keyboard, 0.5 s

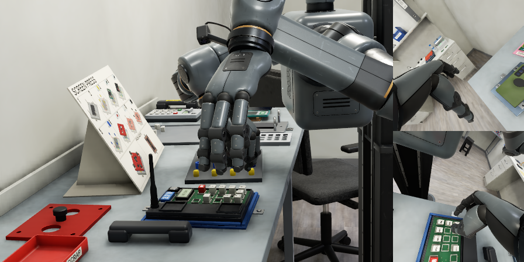R 66 360 1215, -10 98 17, 80 19 -57, 11, tips 17 27 124, 25 66 125, 6 43 74, -13 41 67. L 31 212 782, 1 100 -2, 41 1 91, 96, tips 17 13 122, 29 -106 123, 6 -107 125, -18 -107 121. Base. Camera 460, -1 23 97, 100 6 0

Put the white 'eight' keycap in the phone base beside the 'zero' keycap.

R> a51 r21 w121 k2 e7 l1 x1
